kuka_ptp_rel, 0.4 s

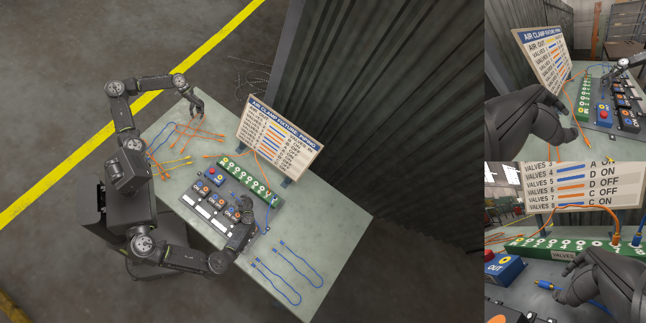R joints 67 26 -98 69 139 -31 -20, 536 19 47, -43 58 -69, 81 59 -1, 14, tips 12 20 105, 13 58 105, 5 36 63, -9 34 56, -18 33 50. L joints 76 106 -75 104 137 -63 -16, 374 420 282, -15 -55 -82, -97 26 0, 14, tips 13 -20 105, 13 -58 106, 6 -36 62, -8 -34 55, -18 -33 50. Torso joints 811. Base. Camera 291 -458 1652, 17 39 -90, 97 -20 10

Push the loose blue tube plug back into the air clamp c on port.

R: PTP_REL {A1 -2.63, A2 -3.33, A3 -0.38, A4 -0.71, A5 -1.95, A6 4.15, A7 0.84}
R: GRIP(13.9)
L: PTP_REL {A1 0.00, A2 0.00, A3 0.04, A4 0.08, A5 -0.05, A6 0.03, A7 0.09}
